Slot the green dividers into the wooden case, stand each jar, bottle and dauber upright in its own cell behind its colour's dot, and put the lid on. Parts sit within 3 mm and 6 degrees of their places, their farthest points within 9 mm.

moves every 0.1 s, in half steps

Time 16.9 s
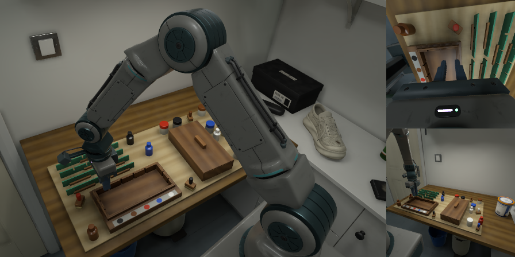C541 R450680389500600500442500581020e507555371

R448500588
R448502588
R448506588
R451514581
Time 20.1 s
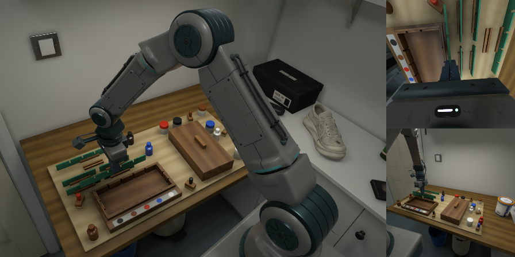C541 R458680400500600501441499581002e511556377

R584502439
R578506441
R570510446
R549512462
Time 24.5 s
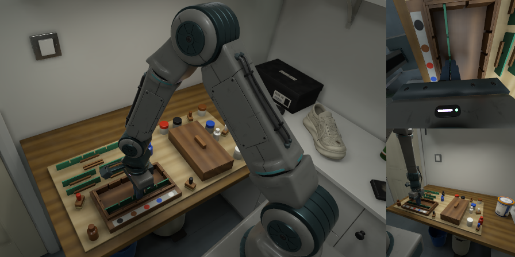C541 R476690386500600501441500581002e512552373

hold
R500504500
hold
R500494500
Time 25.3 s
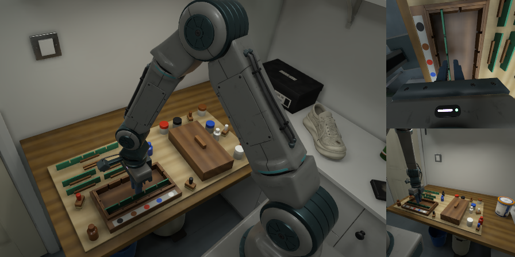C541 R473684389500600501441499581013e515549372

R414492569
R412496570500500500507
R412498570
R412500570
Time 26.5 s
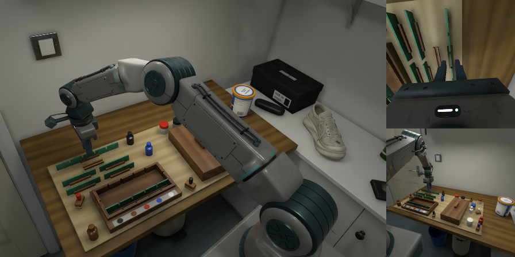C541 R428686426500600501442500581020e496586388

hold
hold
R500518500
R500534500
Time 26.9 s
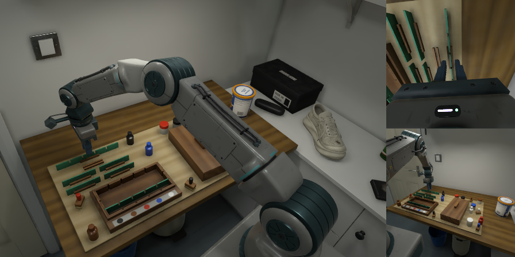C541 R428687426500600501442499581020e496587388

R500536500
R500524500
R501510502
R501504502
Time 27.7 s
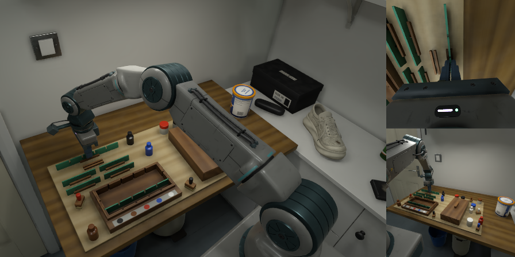C541 R428693426500600501442499581003e495590388

hold
R500496500
R502480499
R507460496
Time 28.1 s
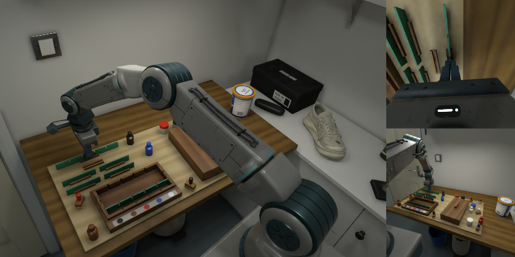C541 R428691426500600501442499581002e496589388

R529448478
R553448460
R573462447
R581480441
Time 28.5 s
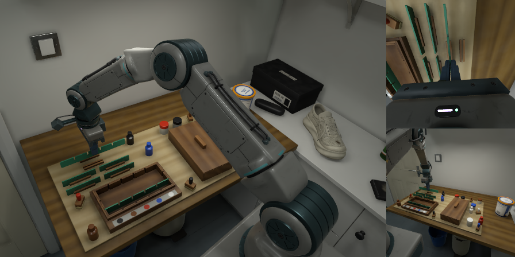C541 R437681419499600501441499581002e503572385

R583494437
R585498436497498499500
R586500438
R584502439
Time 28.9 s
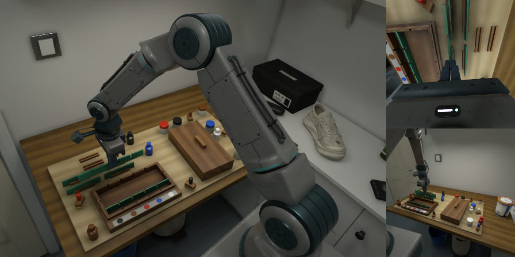C541 R455680405499600501441499581002e512557380

R578506441
R570510446
R552512463
R531512477
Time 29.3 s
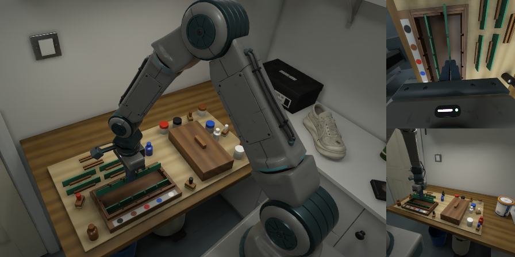C541 R470682394499600500441499581002e517550375

R512508489
hold
hold
hold
R500506500
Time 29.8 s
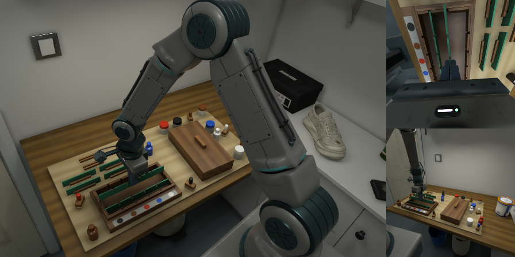C541 R471683393500600500441500581002e517550375

R501510502500502500500
R498508504
R496504505
R498504504
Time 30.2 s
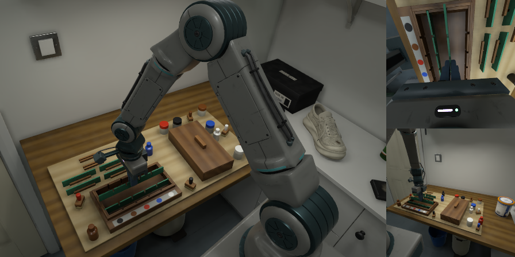C541 R471685393500600500441500581002e516551375

R501504502
hold
R500502500
hold
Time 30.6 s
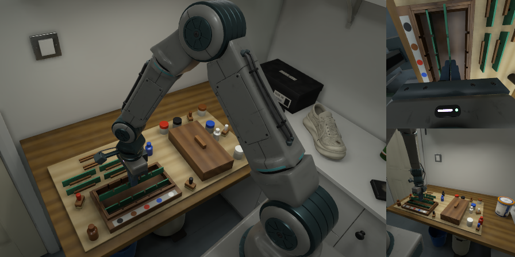C541 R471685393500600500441500581002e515551376

hold
R500514500
R500526500
R500528500
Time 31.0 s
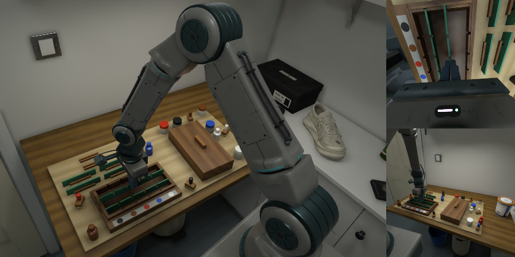C541 R471688393500600500441500581002e514552376

R500526500
R500522500
R500516500
R500510500
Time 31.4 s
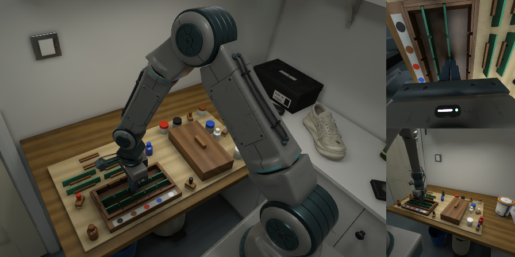C541 R471691393500600500441500581002e512555377

hold
hold
R500506500
R500502500500500500511
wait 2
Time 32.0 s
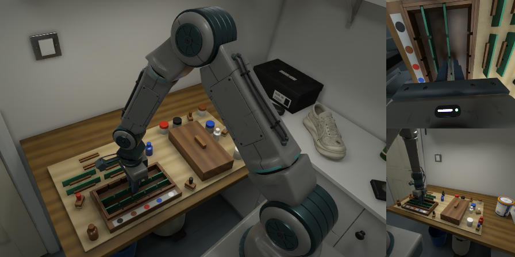C541 R471691393500600500441500581013e512555377

hold
R500496500
R500478500
R496460505
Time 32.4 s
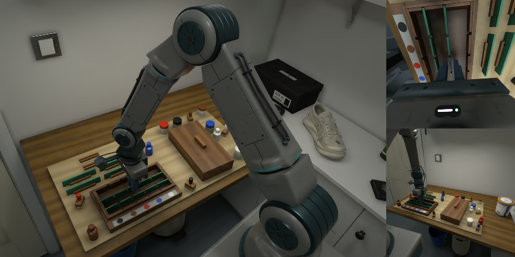C541 R471688393500600500441500581013e513554377

R477460534
R457472565
R447490579
R450502577500500500506
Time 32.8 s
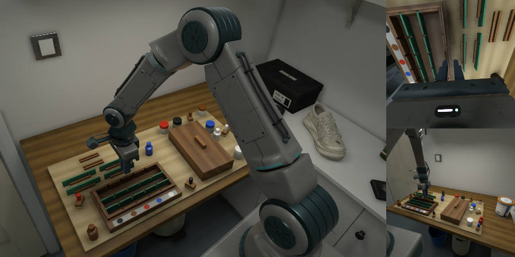C541 R462683407500600500441500581013e515555381

R465512555
R479516531
R492510513
R498504504
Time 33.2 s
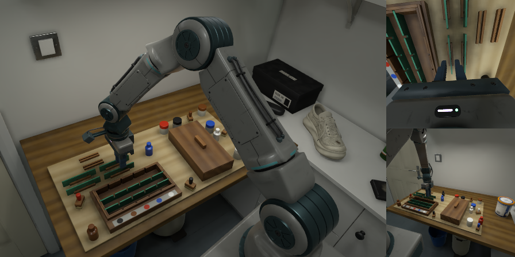C541 R458686413500600500442500581019e513562385

hold
hold
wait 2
R500518500
R500534500
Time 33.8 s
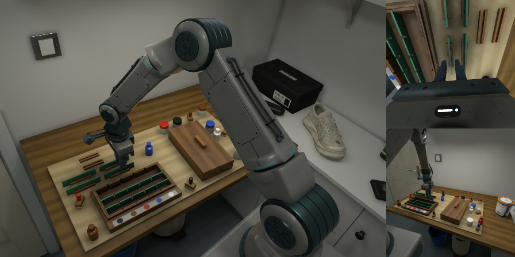C541 R458688413500600500442500581019e512563386

R500534500
R500524500
R500512500
hold
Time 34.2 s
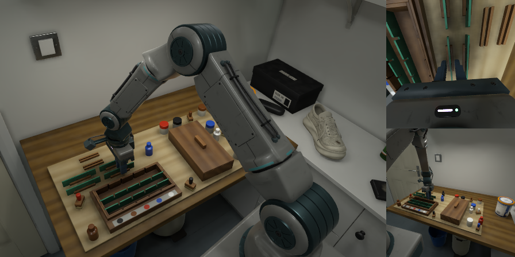C541 R458693413500600500442500581019e510566387

hold
R500500500500500500481
hold
hold
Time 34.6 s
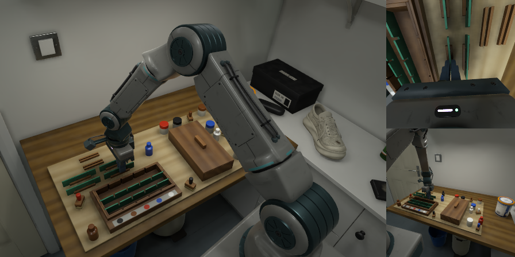C541 R458693413500600500442500581002e510566387

hold
R500494500500502500500
R499474498500508500500
R501450497500516500500
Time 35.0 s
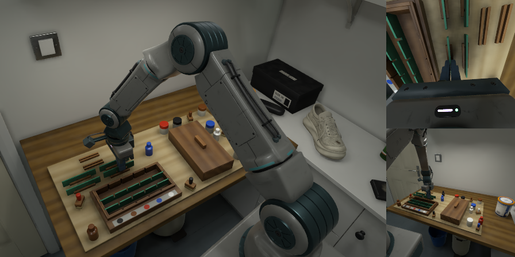C541 R458689413500600500445500583002e510565386

R501426494501528502500
R501414487500536500500
R501416480500538500500
R502428477499538498500
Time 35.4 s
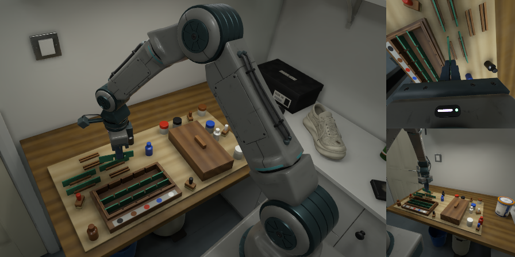C541 R458672410499600501468499595002e515553378

R504442473499538498500
R502454470500538500500
R502466467500538500500
R504474463500538500500
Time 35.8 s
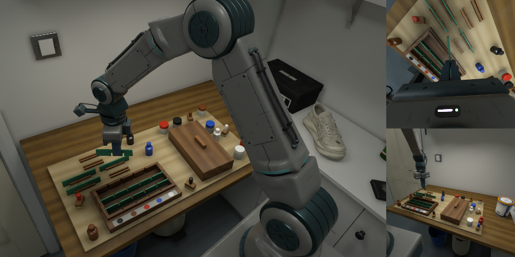C541 R459662403500600501497499600002e517546370

R503484462500538500500
R503490462500538500500
R502496463497538499500
R502502463498538501500
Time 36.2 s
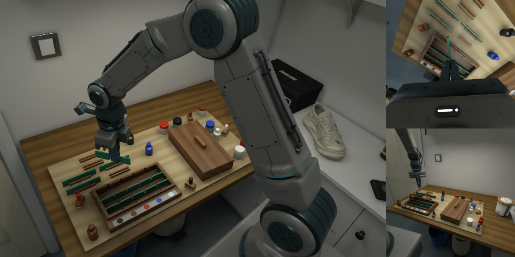C541 R459660395500600500525500597002e517542363

R503508462500538500500
R503512462500538500500
R503518462500538500500
R503526464500540500500
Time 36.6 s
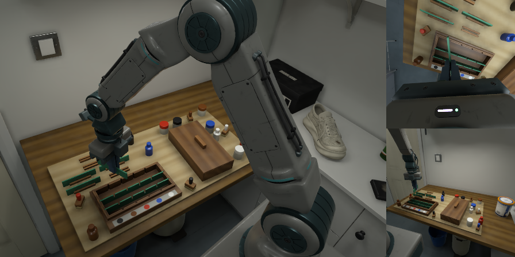C541 R460664386500600501552500585002e515541357

R502536467500538500500
R502548470500538500500
R502564477500536500500
R502570484500534500500
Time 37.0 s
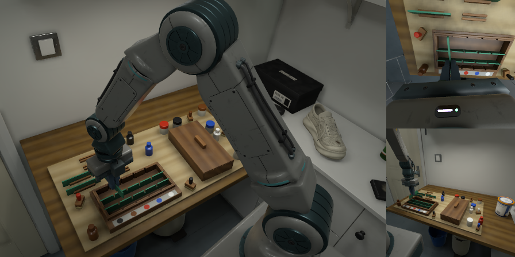C541 R460676381500600501574499568002e509545355

R502560492500526500500
R499540496500516500500
R502520499
hold
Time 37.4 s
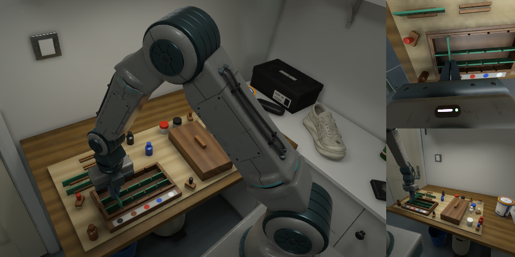C541 R460683380500600501580499560002e503550355

hold
hold
R500506500500502500500
R501510502
R502508503
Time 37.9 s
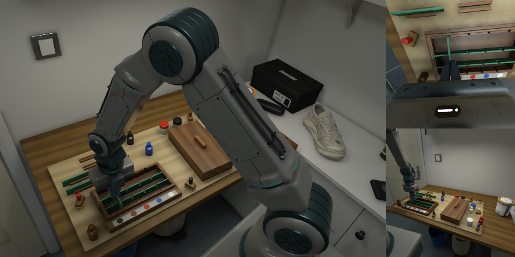C541 R460684380500600501581499559002e502551356

R505502504
R503504501
R500504500
R498504501500500500500
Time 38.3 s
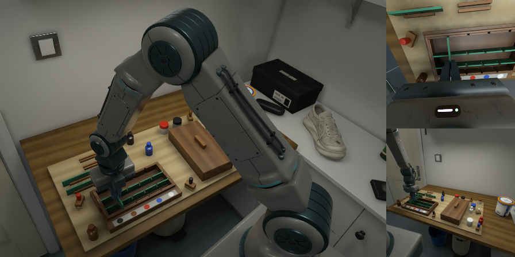C541 R461685380500600501581499559002e502551356

hold
R500500500
hold
R500502500
R500512500
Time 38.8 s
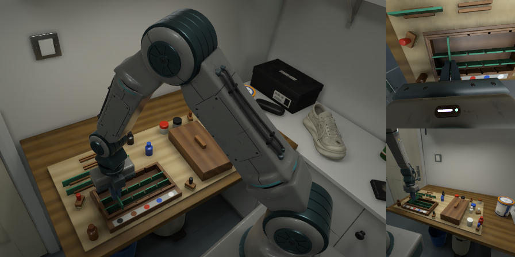C541 R461686380500600501581500559002e502551356

R500524500
R500528500
R500526500
R500520500
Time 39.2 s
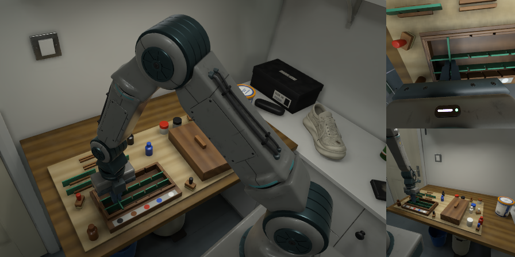C541 R461690380500600501581500559002e499554358

R500514500
R500510500
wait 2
R500506500
R500502500500500500511
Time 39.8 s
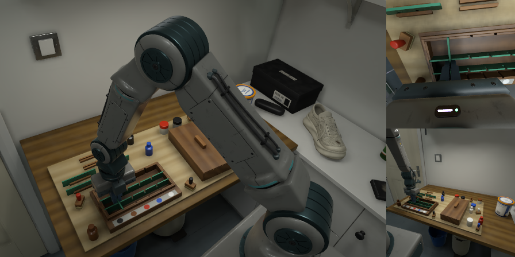C541 R461691380500600501581500559005e499555358

hold
hold
hold
R500496500500502500500
R500478500500506500500
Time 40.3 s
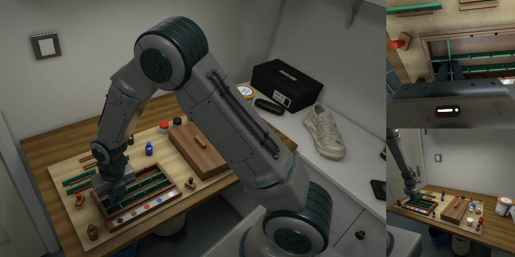C541 R461691380500600501581500558013e499555358

R498454501500514500500
R499426506500524500500
R498410511500530500500
R495410518498534501500
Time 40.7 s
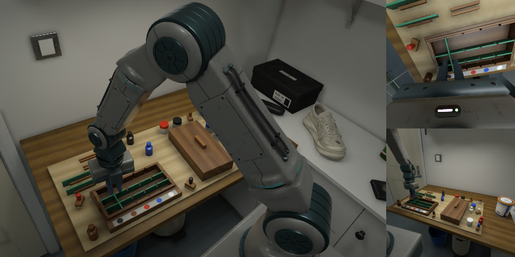C541 R460677382500600501589500545013e505546353

R493422522498536501506
R492438527499536498500
R488450532499538498500
R488464537500536500500
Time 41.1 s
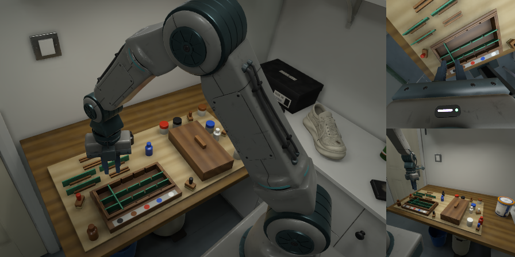C541 R458662387500600500598500519019e511542350

R489474538500536500500e492504496
R489484541500536500500
R486492540500536500500
R487498542500536500500
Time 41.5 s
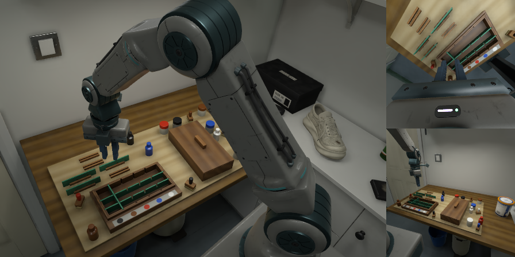C541 R456658396500600501600500492019e508544350

R487500542500536500500
R487504542500536500500
R488508539500536500500
R488514539500536500500
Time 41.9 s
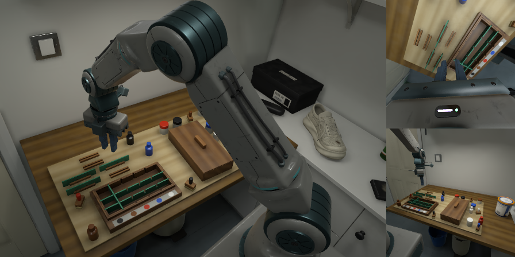C541 R453659405500600500594500465019e504548353

R488520539500536500500
R488528539500536500500
R488538537501536502500
R491550533503536501500
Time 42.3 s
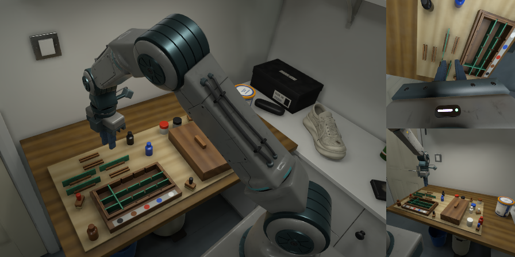C541 R451665413500600500581500441019e498555357

R492562527500536500500
R492574520500534500500
R496578515500530500500
R498562508501520502500
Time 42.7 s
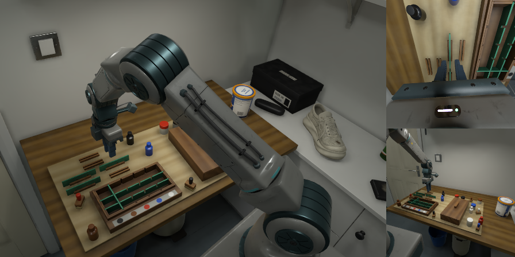C541 R449680418501600500563500423019e491566362

R499540503501512502500
R500518500
R500506500500502500500
R500498500
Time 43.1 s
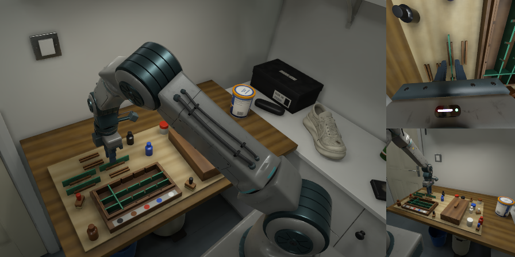C541 R449686418500600501559501419019e489570363

hold
hold
hold
R500518500
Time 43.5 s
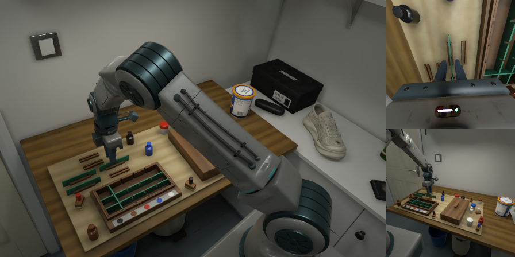C541 R449686418500600501559501419019e489569363

R501534502
R501536502
R502524499
R502512499
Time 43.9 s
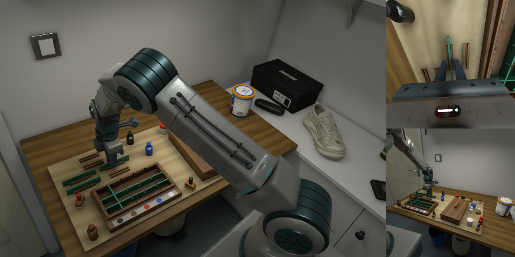C541 R450692418500600501559501419019e488573365

hold
hold
R500500500500500500481
hold
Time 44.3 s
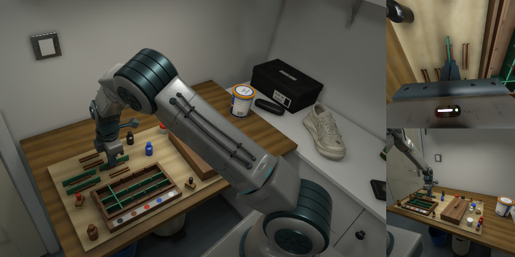C541 R449692418500600501559501419002e488573365

hold
hold
R500496500
R500478500500494500500
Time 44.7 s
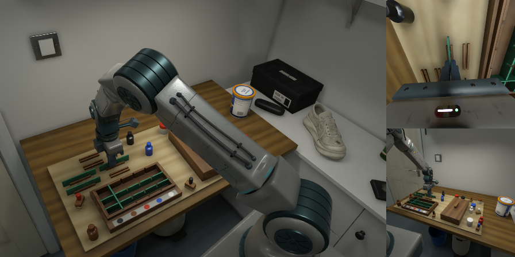C541 R449692418500600501559500419002e488573365

R501454497500484500500
R504430495500474500500
R508416490500468500500
R510418486500464500500
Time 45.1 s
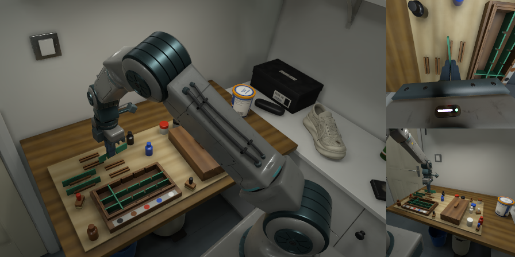C541 R450676417500600501574501433002e493564362

R513428479500464500500
R513442477502464499500
R517452474499464498500
R519464471499464498500
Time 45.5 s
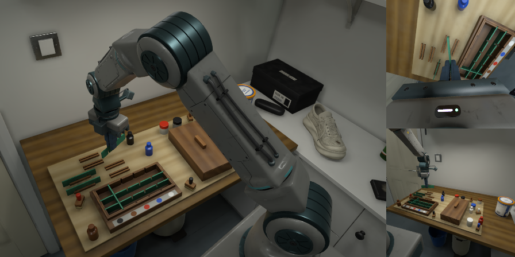C541 R453664412500600501590500455002e500554358

R521472469500464500500
R519480468500464500500
R521486467500464500500
R522494468500464500500
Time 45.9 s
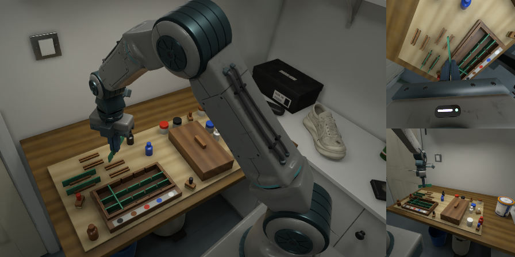C541 R458661405500600501598501481002e506547355

R521498467499464498500
R521500467499464498500
R521504467500464500500
R524510467500464500500
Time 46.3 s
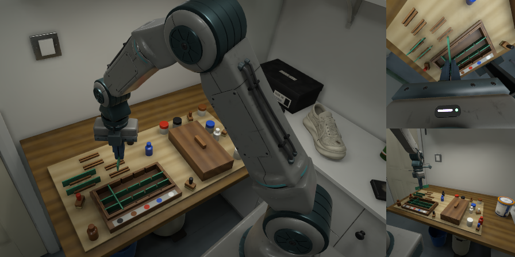C541 R462661397500600501600500509002e511543353

R521514467500464500500
R519520468500464500500
R519528471500464500500
R518538473500464500500
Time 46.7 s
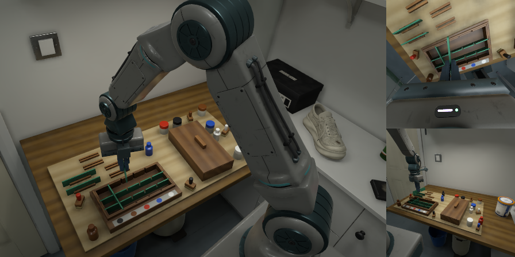C541 R466666391500600501594500535002e513541353

R518550476500466500500
R513562479500466500500
R508566487500470500500
R504554492500478500500
